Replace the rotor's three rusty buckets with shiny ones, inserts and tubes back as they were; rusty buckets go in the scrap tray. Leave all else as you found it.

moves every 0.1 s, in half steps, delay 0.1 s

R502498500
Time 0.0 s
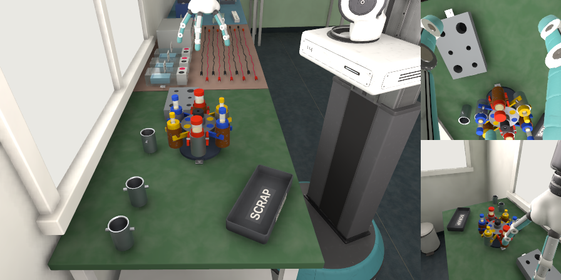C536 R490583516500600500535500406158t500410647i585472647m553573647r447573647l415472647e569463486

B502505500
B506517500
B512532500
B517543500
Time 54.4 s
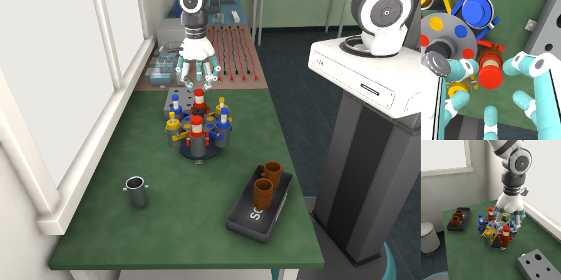C536 R485607470501600500560500580058t500463647i535488646m522530647r478530646l465489647e553471456

R502570500
R504568500
R504554500500498502500t500502500m499498500r501499500l502500500
R502538500t500505500i496501500m497496500r503497500l505501500
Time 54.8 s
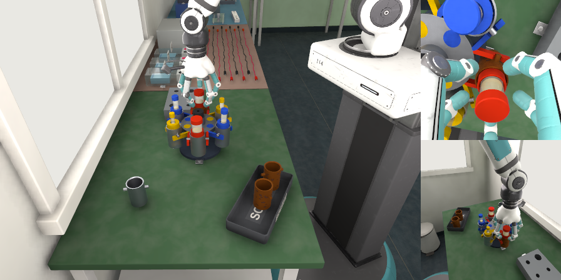C536 R485621470500600500560500580058t500464647i535488646m522530647r478530646l465489647e545477458

R502524502t500505500m497496500
R502512502t500505500m497496500r503497500l505502500
Rt500505500i496502500m497496500r502496500l505502500
Rt500505500m497496500r502496500l505502500
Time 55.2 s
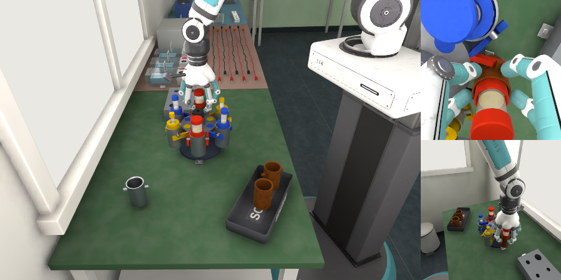C536 R485625470500600500560500580048t500469647i531489646m519526647r481527646l470490647e543479458

Rt500500499i496501500m497496500r502496500l505502500
R502498500t500499499i496501500m500499499r503496500l505502500
Ri499500500l500500499
Ri501500500m500500499r501499500l500500499
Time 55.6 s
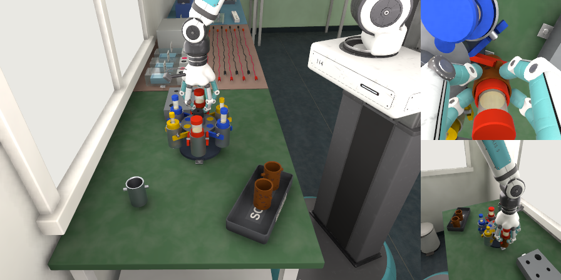C536 R485625470500600500560500580044t500469646i529490647m518525647r483523647l474491647e543479458

Rt500511496i484505493m489485493r509487493l517506492
Rt500522489i469510482m480472482r518475482l532510481
Rt500530482i460513471m474465470r524467470l541513469
R502494500r523469472
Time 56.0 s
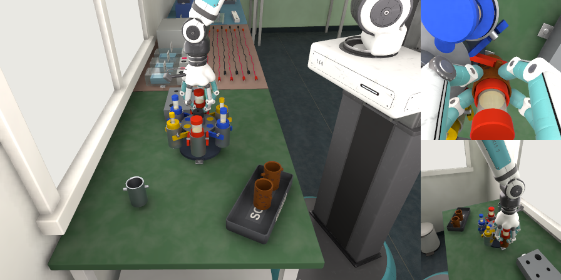C536 R485625470500600500560500580039t500472645i527490646m516523646r485521646l475492646e543479458

R502478500t500528483i462514472m476467471l539512470
R502456500
R502430500
R502408500
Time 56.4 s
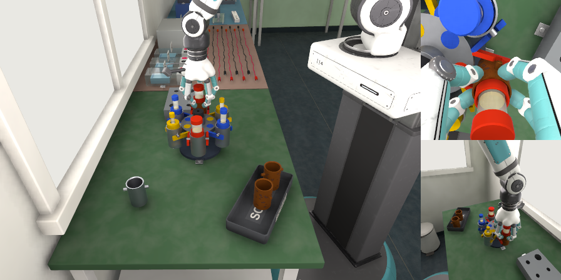C536 R485617470500600500560500580038t500472645i527490646m516523646r485521645l476493646e548475457

R504394494
R507392484
R512400463500498498500
R519410441500496498500
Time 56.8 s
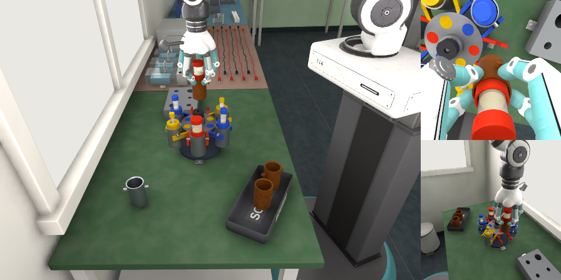C536 R486597467500600500559500580038t500472645i527490646m516523646r485521645l476493646e559467455

R526428421500496500500m477466471l540510470
R531448408500496500500
R535468400498496500500
R537482396498496500500
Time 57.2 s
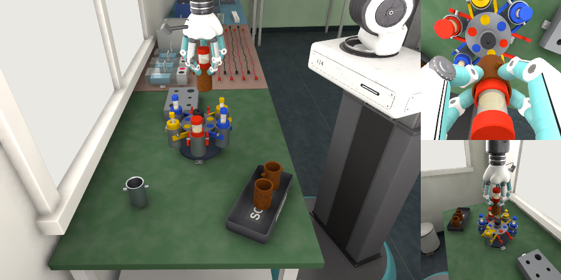C536 R491583449500600501557500582038t500472645i527490646m516522646r485521645l476493646e573461448

R537492396500496498500
R534500394500496498500
R534508394498496500500
R535512396498496500500
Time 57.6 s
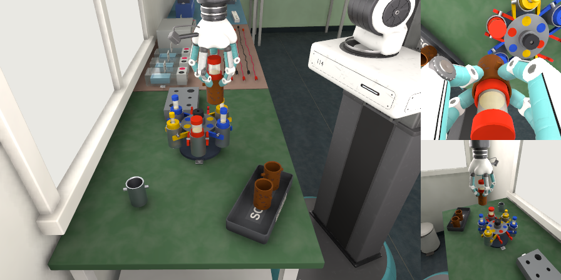C536 R500583423500600501554499584038t500472645i527490646m516522646r485520645l476493646e579460442

R535512396498496500500
R535514396498494500500i462515472r522469473
R535516396
R535522396498496500500
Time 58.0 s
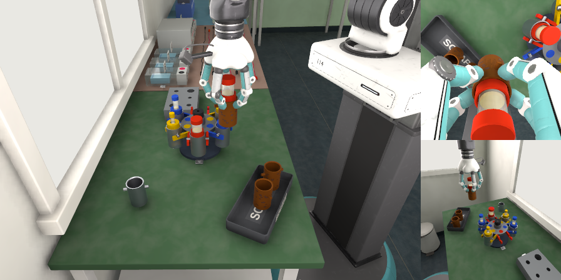C536 R506586403500600501551499586038t500472645i527491646m516522646r485520645l476493646e579460438

R533530398498496500500
R531538402498496500500
R531550410498496498500
R528562418498496500500
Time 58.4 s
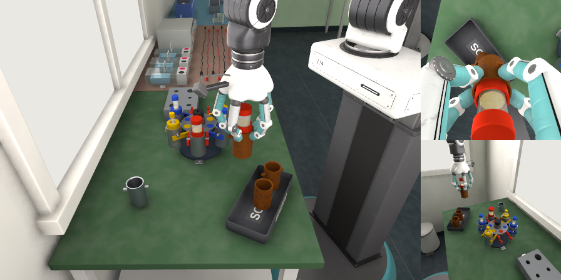C536 R513593381500600501549499587038t500472645i527491646m516523646r485520645l476492646e575463428

R521576435498496500500
R516584453
R509572476498498500500
R504550492
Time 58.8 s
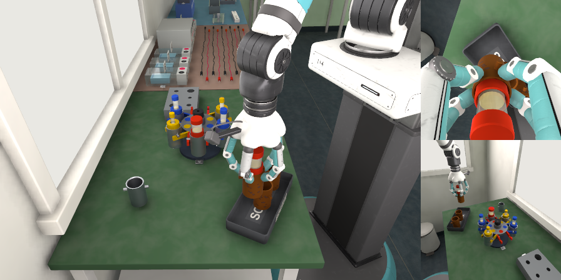C536 R518610368500600501547499588038t500472645i527491646m516523646r485520645l476492646e567470415

R502524502
hold
hold
hold
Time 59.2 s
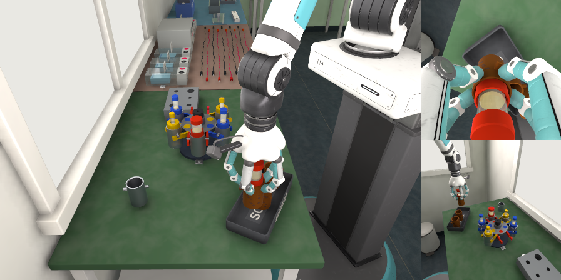C536 R518615367500600501546499589038t500472645i527491646m516523646r485520645l476492646e564473412

R500514502i463516473l540509470
R500532502
R500552504
R502566504500500502500
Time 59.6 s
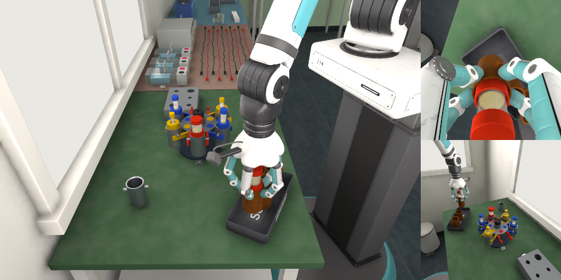C536 R518620367500600501546499589038t500472645i527491646m516523646r485520645l476492646e562475410

R502562504
R502548502
R502534502
R502524502t500521489i470512481m482472480r517476482l532508479
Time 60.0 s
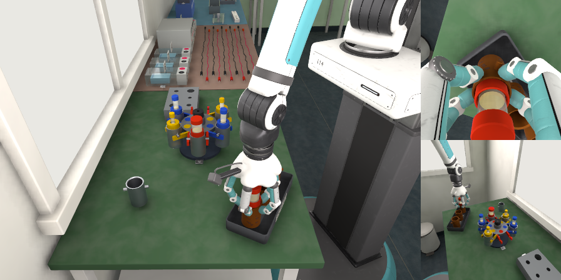C536 R518633367500600501546499589038t500472645i527491646m516523646r485520645l476492646e556482404

R500512504t500508497i489505495m493489495r506491495l512503495
Rt500499500i500500501m500500501r500500501l500500501
Ri501500500m500501500r500501500l500499500
R502500502l500500499
Rt500500499i500500499m500500499r500500499l500500499
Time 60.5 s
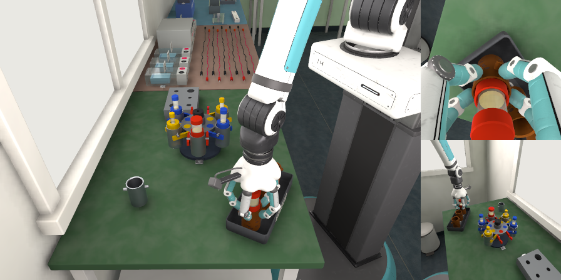C536 R518635367499600501546500589042t500470646i529490647m517525647r483522646l473492647e554484403

Rt500498499i502500499m502501499r499502499l498499499
Rt500497499i503499499m502502499r498502499
Rt500497500r498502500l498499500
Ri502500500m502502500r498502500l498499500
Rt500499502i501500501m502502501r498503501l496499501
Ri501500501r498503501
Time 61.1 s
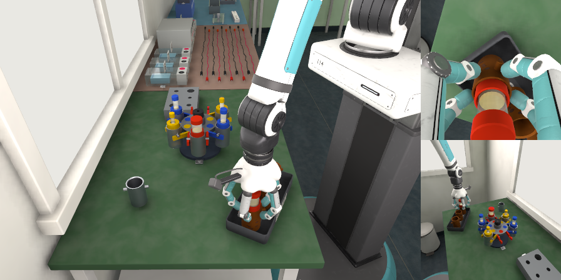C536 R518635367499600501546500589049t500467645i532489645m519527646r481525645l471490646e554484402

Rt500499501l497499501
Rl498499500
Rr499501500
R500496502
R500488502
R498480502t500501500i499500500m499499500r501500500l501501500
R498476502498500498500t500504500i496501500m497496500r503497500l504502500
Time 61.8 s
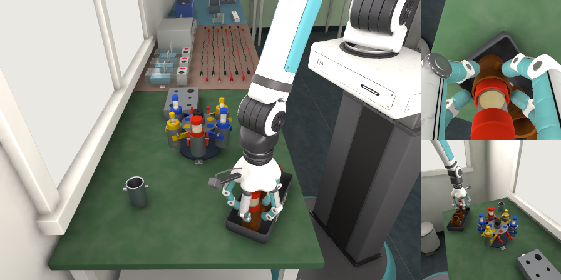C536 R518635367499600501546500589053t500465646i533489646m520528646r479528646l467489646e555484403

R498476502
Rt500504500i496502500m497496500r502497500l505501500
R500494502t500504500i496502500m497496500r502497500l505501500
Rt500504500i496502500m497496500r502497500l505501500
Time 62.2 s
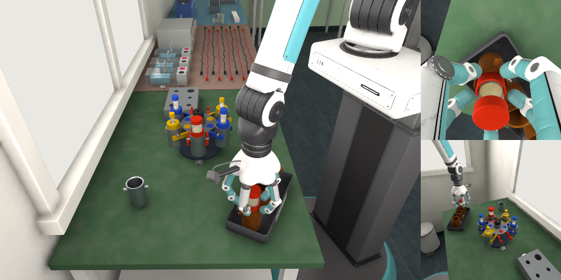C536 R517631367500600500546500589044t500470646i529491646m517524647r482525646l471491647e556481405

Rt500504500i496501500m497496500r502497500l505501500
Rt500504500i496501500m497496500r502497500l505502500
Rt500504500i496501500m499498500r502497500l505502500
Rt500504500i496501500m500500499r502497500l500500499
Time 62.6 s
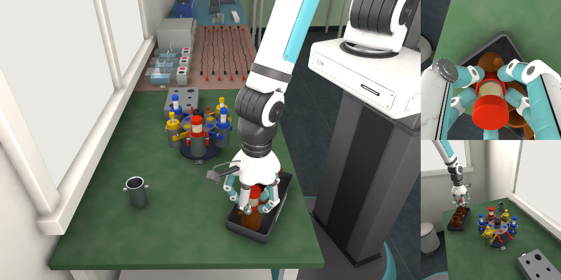C536 R517630367500600500546500589036t500474646i525492646m515521647r484522646l475492647e556481405

Rt500499500i495501500m500500499r503497500l499500499
Rt500505498i492502497m494491496r505494497l510503496
Rt500517491i478507487m484478486r514481487l527509486
Rt500523487i471510480m480473480r518475481l533511480
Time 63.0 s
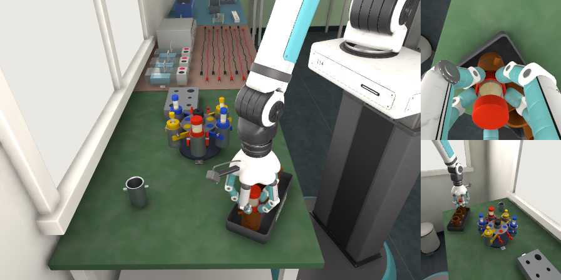C536 R517630367500600500546500589033t500476646i522492647m514520646r485520647l476492647e556481405

hold
R502494502t500520488l531509480
R502480502i473509482m481476481
R500462502
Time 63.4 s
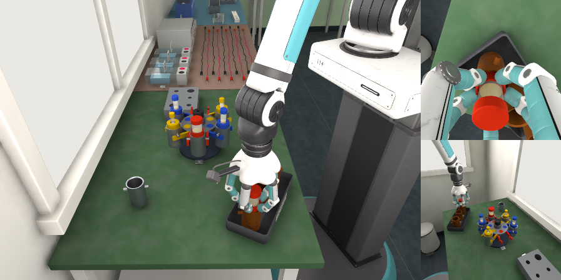C536 R517630367500600500546500589030t500478646i521493646m514519646r486519646l477493646e556481405

R500440504
R500420504t500521487i471510480m480474479r518475480l533509478
R500408504t500524485i468511476m477472475r520472476l536510474
R492404504t500526483i465512472m476469472r522470472l539511470
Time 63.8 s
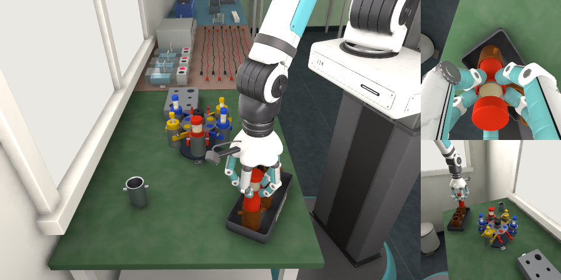C536 R517616367500600500546500589030t500478645i521493646m514519646r486519646l477493646e562474410

R470412510t500528481i464512470m475468469r524468470l540512468
R445426519t500527482m475468470
R423452526i464511471r524469470
R409476529
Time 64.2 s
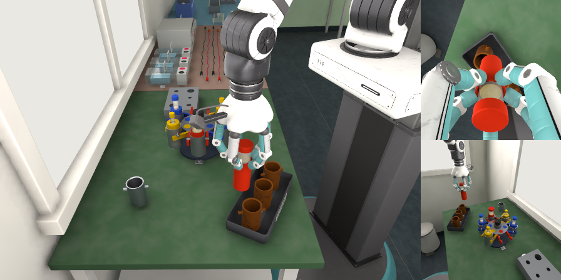C536 R506598371500600500546500589030t500478645i520494645m514519646r485519646l477493646e566469419

R404496531
R404508533
R406516533
R408520531
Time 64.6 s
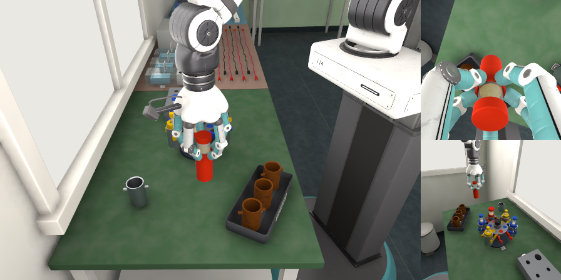C536 R488599376501600500546500589030t500478645i520493645m514519646r485519646l477493646e558473419

R408522531
R408524531
R406524531
R408522531
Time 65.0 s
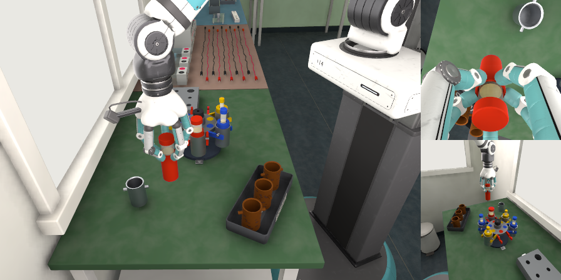C536 R467604382501600500546500589030t500478645i520493645m514519646r485519646l477493646e544483419

R412520531
R419518528l541511468
R437514523
R459508514
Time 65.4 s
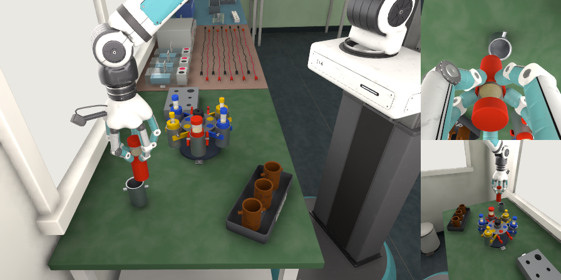C536 R448609388501600500546500589030t500478645i520493645m513519646r485519646l477493646e532495420

R480502507
Rm474469471
hold
hold
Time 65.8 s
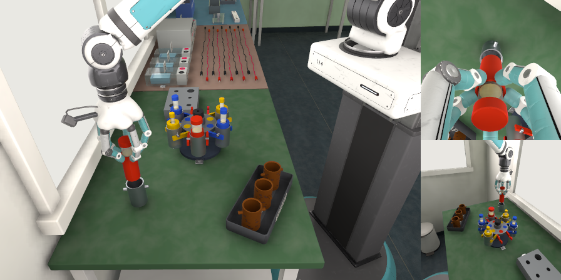C536 R444610389500600500546500589030t500478645i520494645m513519646r485519646l477493646e529500421

R504512502
R506524502500502498500
R504532502
R502534502500500498500
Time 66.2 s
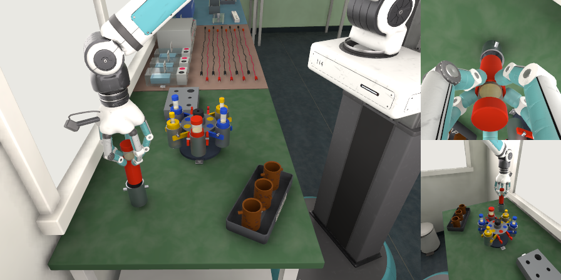C536 R445614389501600500547499588030t500478645i520494645m513519646r485519646l477493646e528501420

R502544502t499527482i465511472r525469469
R502552502
R502552502
R502548502
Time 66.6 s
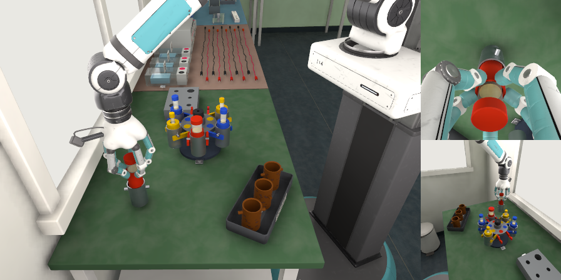C536 R445624389502600500547499588030t500478645i520494645m513519646r485519646l477493646e526507419

R502536504t499522487i470509479m478474478r522474476l536509475
R500524502t499515492i479506488m484482487r516482486l525507485
R500510502t500505497i492502496m494494496r506493496l509502496
Rt500500499i499500500m500499500r500499500l501500500
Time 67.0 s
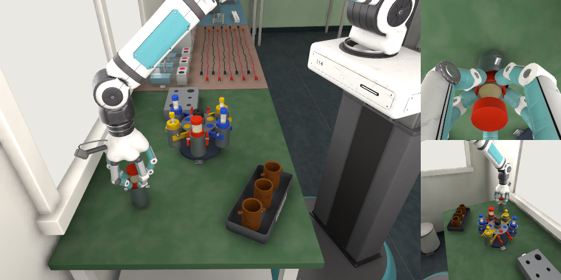C536 R445632389502600500547499588031t500477645i521493646m514519646r485519646l477493647e523512419

Rt500500499i500500499m500500499r499500500l500500499
Rt500500499i500500499m500500499l500500499
Rt500500499i500500499m500500499r500500499l500500499
Rt500498500i502500500m501502500r499502499l498499500
Rt500493501i508498500m504506500r497506500l493498500
Rt500488501i513496500m507510500r494510500l489496500
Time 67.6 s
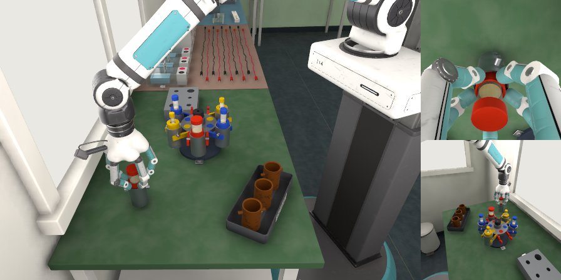C536 R445632389502600500547499588036t500475645i523493646m515521646r483521646l475492646e523512419

Rt500491501i510496501m506507501r496507501l492497500
Rm503504501
Rl499500500
hold
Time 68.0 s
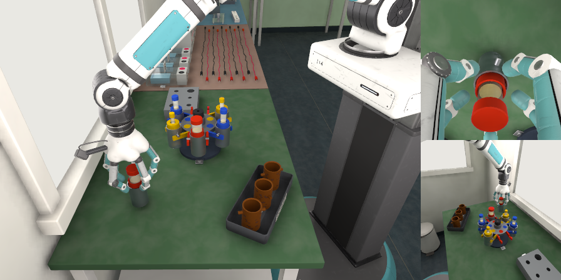C536 R445632389502600500547499588056t500464646i534489646m521529647r479529647l465489647e523512419

hold
R502506502500502500500
R502514502500502502500t500501500i499501500m499498500r501499500l502500500
R502520502500502504500t500505500i496502500m497495500r503496500l505501500
R502518502
Rt500504500i496501500m496495500r503496500l505502500
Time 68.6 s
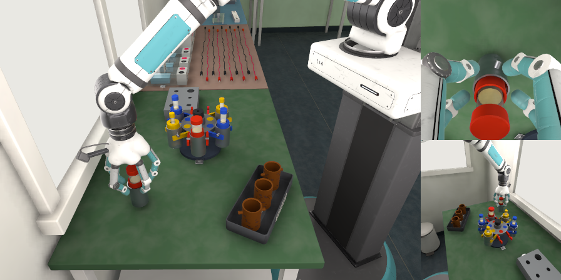C536 R445635389501600500548500588053t500465646i533489646m520528647r479528647l467489647e523513418

R502500502t500504500i495501500m496495500r503496500l505502500
Rt500504500m498498500r503496500l505502500
R502498502500502500500t500505500i495501500m500500499r503496500l505502500
Rt500499500i495502500r501500500l500500499
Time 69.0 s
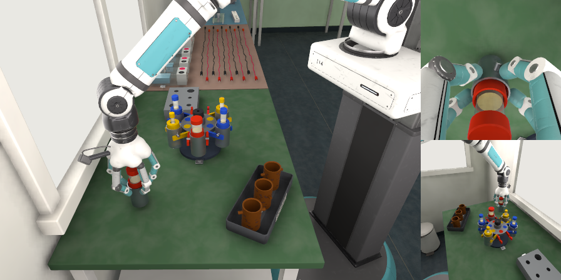C536 R445636389500600500548500588043t500470647i528491647m517524648r483524647l472491647e523514418

Rt500506497i491503496m492490495r506492496l510503496
Rt500518490i476508486m482476485r515478485l525508485
Rt500529483i464512474m475466473r523468473l538512474
Rt500530482i462513471m475465470r525467470l540513470
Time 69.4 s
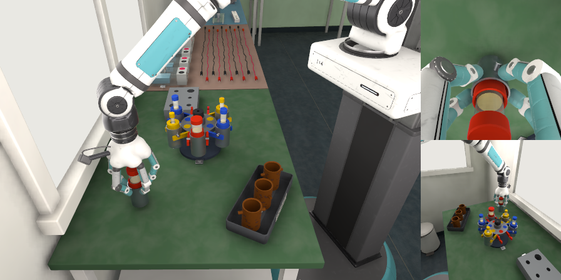C536 R445636389500600500549499587040t500472646i526491646m516522646r484522646l473491646e523514418

Ri463513472m476466471
Rr524468471l540512471
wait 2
R500494502
hold
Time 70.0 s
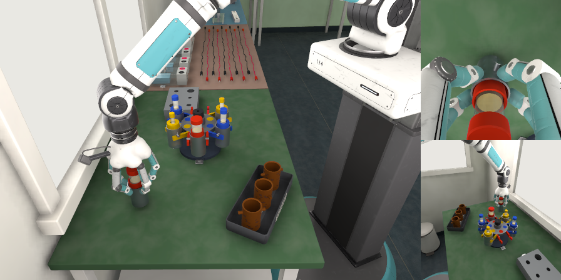C536 R445636389500600500549499587038t500473646i525491646m516522646r484522646l474492646e523514418

hold
hold
R502480502
R502458502m475467471l540510471
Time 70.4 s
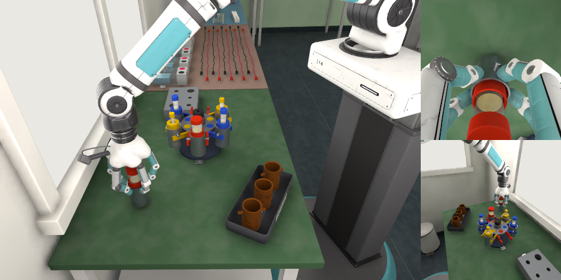C536 R445636389500600500549499587038t500473646i525491646m516522646r484521646l474492646e523514418

R502432504
R504414506
R507400514
R511398523500502500500
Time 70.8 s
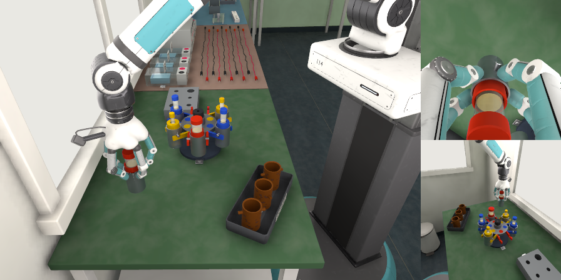C536 R445621390500600500549500587038t500472646i525491646m516522646r484521646l474492646e526506420

R518402539500504500500
R527412553
R534424566500504498500
R538434576
